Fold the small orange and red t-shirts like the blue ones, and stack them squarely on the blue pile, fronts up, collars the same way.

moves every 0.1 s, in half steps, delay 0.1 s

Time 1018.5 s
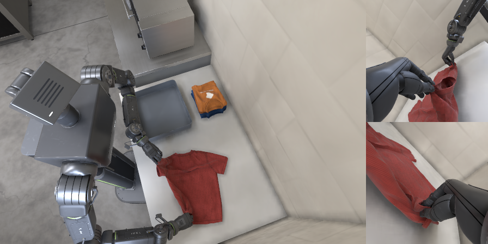C567 R493791240522597512586475544000t511534605i518542605m501541606r490538602l477540592e397724220 L453762306537585462441553561000t514462605i519455606m502461606r490462602l477460591e408727410

L488510497
hold
hold
hold
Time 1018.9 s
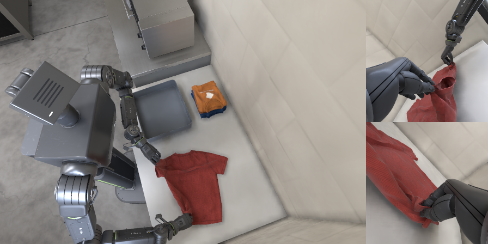C567 R493792240522597511586475544000t511534605i518542605m501541606r490538602l477540592e397724220 L452763305537585462441553561000t514462605i519455606m502461606r490462602l477460591e406727409

hold
hold
L500498502
L501500504
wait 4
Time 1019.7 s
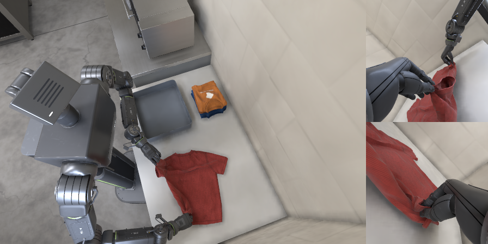C567 R493792240522597511586475544000t511534605i518542605m501541606r490538602l477540592e397724220 L452763306537585462441553561000t514462605i519455606m502461606r490462602l477460591e406727409

R492496498
R487492495500504500500
R478488490500506500500
R470486487500508500500 L496498501
R465486485500510500500
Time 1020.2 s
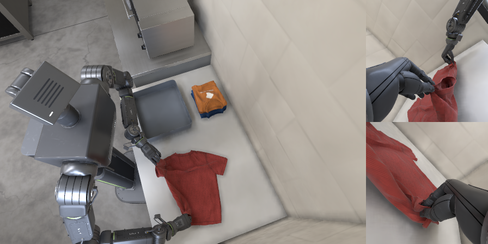C567 R491791239522597511587476542000t511534605i518542605m501541606r490538602l477540592e396724220 L452763306537585462441553561000t514462605i519455606m502461606r490462602l477460591e406727409

R463488485500512500500
R463490485500512500500 L496500501
R461494484500512500500 L496500501
R461498484500512500500 L496500501
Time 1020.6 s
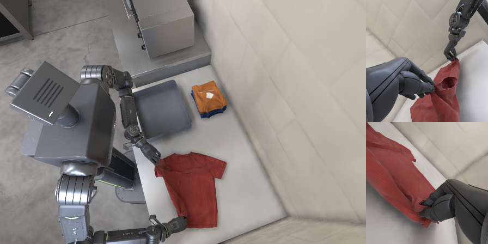C567 R485789236522597510589476537000t511534605i518542605m501541606r490538602l477540592e389722220 L452763306537585462441553561000t514462605i519455606m502461606r490462602l477460591e406727409

R461502484500512500500e463486501 L496500501
R461504484500512500500
R460506486500510500500 L495500503
R460510486500510500500
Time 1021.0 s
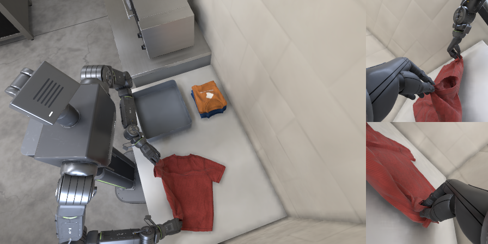C567 R479789234523597508592475531000t511534605i518542605m501541606r490538602l477540592e382720220 L451763305537585462441553561000t514462605i519455606m502461606r490462602l477460591e406727409

R462512489498510500500
R467512490498510500500 L497498503
R475510494
R484508496
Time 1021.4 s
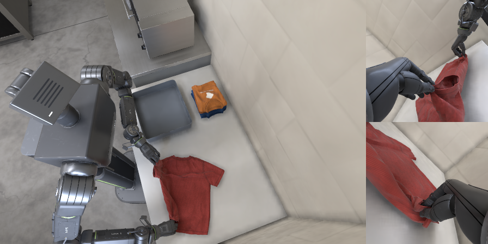C567 R474791232524597507593475527000t511534605i518542605m501541606r490538602l477540592e378719221 L451763306537585462441553561000t514462605i519455606m502461606r490462602l477460591e405727409

R490504498500502502500
R496502499
hold
hold
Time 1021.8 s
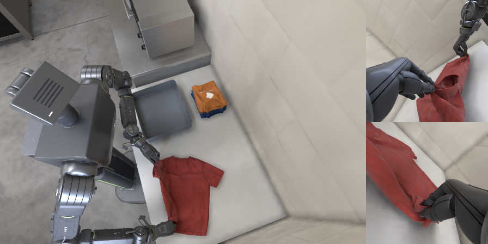C567 R472792231523597506594476526000t511534605i518542605m501541606r490538602l477540592e377718222 L451763306537585462441553561000t514462605i519455606m502461606r490462602l477460591e405727410

hold
hold
hold
R502500500
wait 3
R500498502
hold
hold
Rt504525489i498485493r500501500
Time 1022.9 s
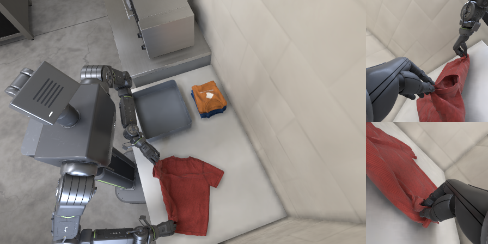C567 R473792231523597506594476526000t511534605i518542605m501541606r490538602l477540592e377719222 L451763306537585462441553561000t514462605i519455606m502461606r490462602l477460591e405727410

Rt503515494i499493497m502498498r499506501l498505501
Rt502496498i500509500m501511499r499514501l497513501
Rt501483500i499518501m500521500r499521501l499523500
Rt501480500i499520499m501517499r500519499l501518500
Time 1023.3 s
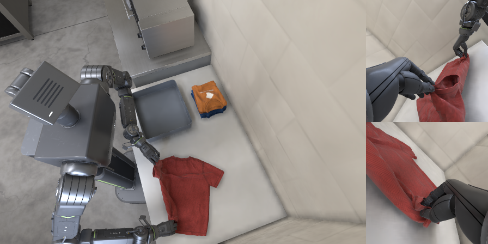C567 R473792231523597506594476526001t512533604i518546606m502547606r489547603l475548593e377719222 L451763306537585462441553561000t514462605i519455606m502461606r490462602l477460591e405727410

Rm501513499r501511499l501510499
Rt500493500i500506499m501505499r501506499l501505499
Rt500499500l501503499
hold
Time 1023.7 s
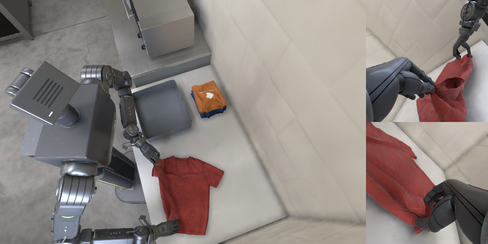C567 R473792231523597506594476526036t512515605i517564605m503563605r490563602l476564592e377719222 L451763306537585462441553561000t514462605i519455606m502461606r490462602l477460591e405727410

hold
hold
Ri500499500
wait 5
R500496502
hold
hold
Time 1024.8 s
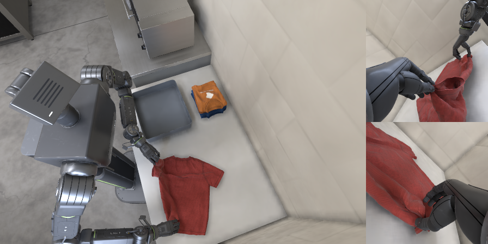C567 R473792231523597506594476526035t512516605i517563605m503563605r490564602l477565592e377719222 L451763306537585462441553561000t514462605i519455606m502461606r490462602l477460591e405727410

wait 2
R499492496
R500484490500498502500
R500472482499496504500
R501462478499492506500e501476469
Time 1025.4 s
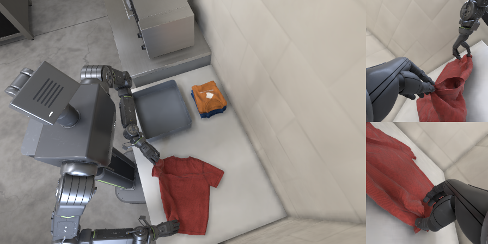C567 R473790231522597506594477526035t512516605i517563605m503563605r490564602l477565592e377718222 L451763306537585462441553561000t514462605i519455606m502461606r490462602l477460591e405727410

R499454477496490507500e500472465
R496452483495490511500e500470465
R495448486495488513500e500470467
R495446488495488513500
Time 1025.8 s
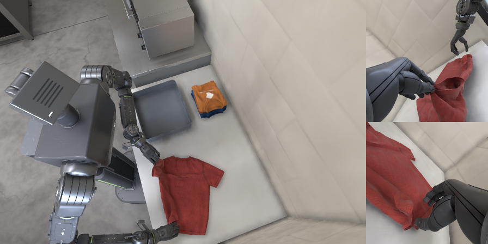C567 R472784227518598506593481531035t512516605i517563605m503563605r490564602l477565592e377714216 L451763306537585462441553561000t514462605i519455606m502461606r490462602l477460591e405727410

R494446490494486515500
R494448492494486515500
R495454495495488513500
R497462497498492510500
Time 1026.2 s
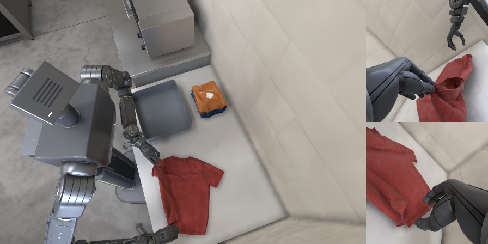C567 R471777226511599504592488537035t512516605i517563605m503563605r490564602l477565592e377710213 L451763306537585462441553561000t514462605i519455606m502461606r490462602l477460591e405727410

R498476500499494506500
hold
hold
hold
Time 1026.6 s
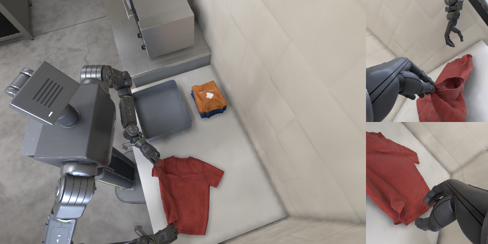C567 R471772225506600503591493541035t512516605i517563605m503563605r490564602l477565592e378708210 L451763306537585462441553561000t514462605i519455606m502461606r490462602l477460591e405727410

hold
R502504507500502500500t500502500r500497500l500497500
R505510512t501508499i500497500m500498500
R509520521500504500500t500502500i500498500
R514526528500504500500t500505499i500498500e512530519
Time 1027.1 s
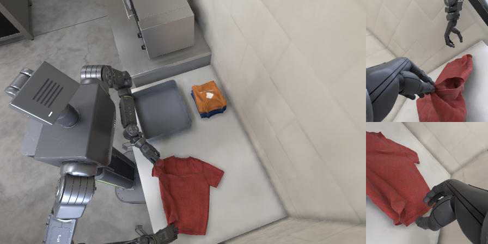C567 R471773226506600503591493540029t513520604i517561605m503562605r490561602l477563592e378708210 L451763306537585462441553561000t514462605i519455606m502461606r490462602l477460591e405727410

R514532534500506502500t501512497i500494499m500496499e514538528
R516534535498506501500t500498500i500499500m500499500e512548542
R516536537500508502500e509556556
R516536537e510554560
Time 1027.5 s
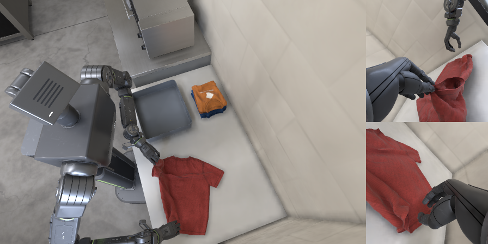C567 R474778230505600503592494538022t513524603i517558605m503560605r490561602l477562592e380714214 L451763306537585462441553561000t514462605i519455606m502461606r490462602l477460591e405727410

R518534537500506500500e511554566
R516534537500506500500e512552569
R515530532498506500500e510542560
R510524527e508530543
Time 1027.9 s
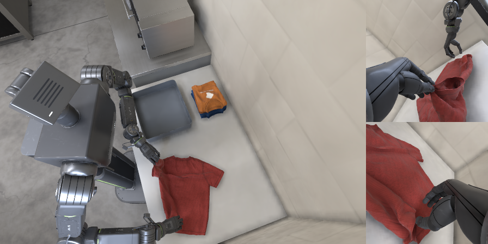C567 R476783236505600503594494535029t513519604i517560605m503560605r490561602l477562592e381722224 L451763306537585462441553561000t514462605i519455606m502461606r490462602l477460591e405727410

hold
R502506509500502500500
hold
hold
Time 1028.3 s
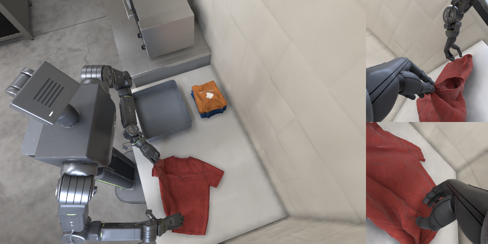C567 R477786239505600502594495533029t513518604i517560605m503560605r490561602l477562592e382726230 L451763306537585462441553561000t514462605i519455606m502461606r490462602l477460591e405727410

hold
R500504500
R502512500500500502500
R502524500
R504534499499500504500
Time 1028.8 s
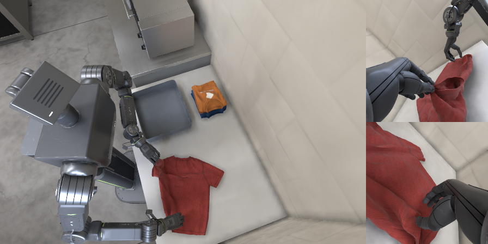C567 R478787239505600502594495533029t513518604i517560605m503560605r490561602l477562592e383726230 L451763306537585462441553561000t514462605i519455606m502461606r490462602l477460591e405727410

R504540499499500504500
R504540499497500503500
R502534500497500503500
R502526500
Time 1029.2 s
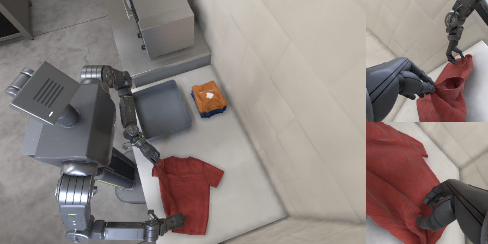C567 R478792238503600502594497533029t513518604i517560605m503560605r490561602l477562592e385728231 L451763306537585462441553561000t514462605i519455606m502461606r490462602l477460591e405727410

R502516500
hold
hold
hold
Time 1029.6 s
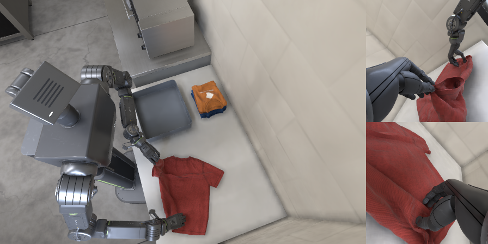C567 R479796238502600501594498533029t513518604i517560605m503560605r490561602l477562592e387729232 L451763306537585462441553561000t514462605i519455606m502461606r490462602l477460591e405727410

R498500501
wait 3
Rt500502500i500498500m500498500r500497500l500497500
Rt500504500i500496500m500496500r500495500l500495500
Ri500496500m500496500r500495500l500495500
Rt500504500i500496500m500496500r500495500l500495500
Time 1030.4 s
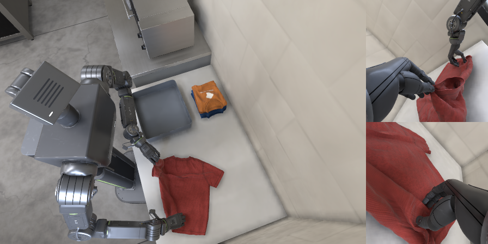C567 R478796238502600501594498533025t513520604i517558605m503559605r490558602l477560592e387729232 L451763306537585462441553561000t514462605i519455606m502461606r490462602l477460591e405727410

Ri500496500m500496500r500495500l500495500
Rt500503500i500496500m500496500r500495500l500495500
Rt500503500i500496500m500495500r500495500l500495500
Rt500504500i500496500m500495500r500495500l500495500
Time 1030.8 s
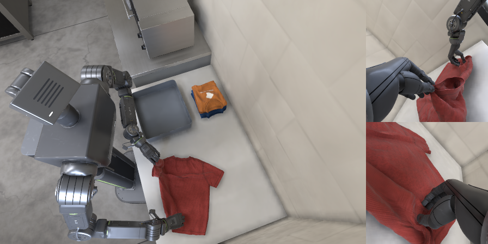C567 R478796238502600501594498533016t513524604i517552605m503553605r490551602l477553592e387729232 L451763306537585462441553561000t514462605i519455606m502461606r490462602l477460591e405727410

Rt500504500i500495500m500495500r500494500l500495500
Rt500504500i500495500m500495500r500494500l500495500
Rt500504500i500495500m500495500r500494500l500495500
Rt500504500i500495500m500495500r500494500l500495500
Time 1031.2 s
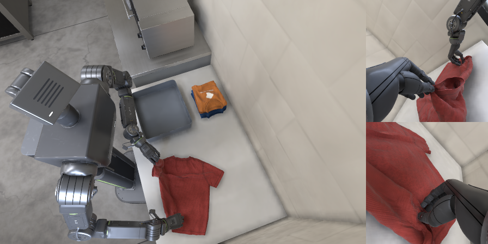C567 R478796238502600501594498533006t513528604i517547605m503547605r490544603l477546592e387729232 L451763306537585462441553561000t514462605i519455606m502461606r490462602l477460591e405727410

Rt500505500i500494499m500495500r500495500l500495500
Rt500505500i500494499m500495500l501496500
Rt500506500i500495499m500494500
Rt500508499
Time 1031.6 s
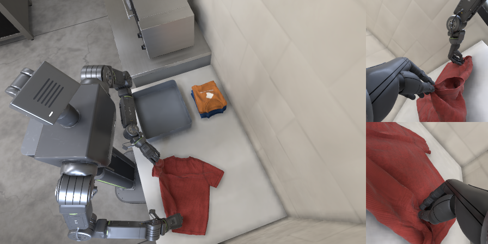C567 R478796238502600501594498533000t513530605i518543606m503543606r490539603l476541592e387729232 L451763306537585462441553561000t514462605i519455606m502461606r490462602l477460591e405727410

Rt500509497m501496498
Rt501519493i499490496m501493496
Rt502527489i498486494m501491495
Rt502528488i498485493
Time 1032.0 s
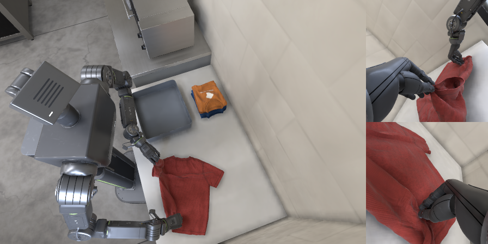C567 R478796238502600501594498533000t513535605i519540605m502540606r490538603l477540592e387729232 L451763306537585462441553561000t514462605i519455606m502461606r490462602l477460591e405727410

hold
hold
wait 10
R498492500
R498486500500500498500
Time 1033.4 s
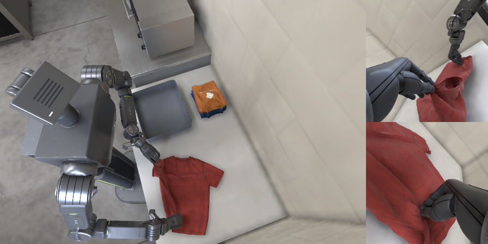C567 R478796238502600501594498533000t512537604i517541605m501541606r490538603l477540592e387729232 L451763306537585462441553561000t514462605i519455606m502461606r490462602l477460591e405727410

R496474499503500495500
R494466499504500493500e481486485
R494460499504500491500e480482483
R493456496502498490500
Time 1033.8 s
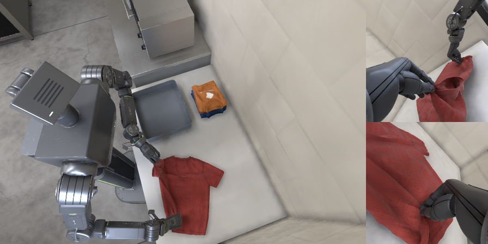C567 R478793238504600502594496533000t512537604i517542605m501541607r490538603l477540592e385728231 L451763306537585462441553561000t514462605i519455606m502461606r490462602l477460591e405727410

R493456496502496492500
R491456496502496492500
R491458496504496493500
R493458496504496493500
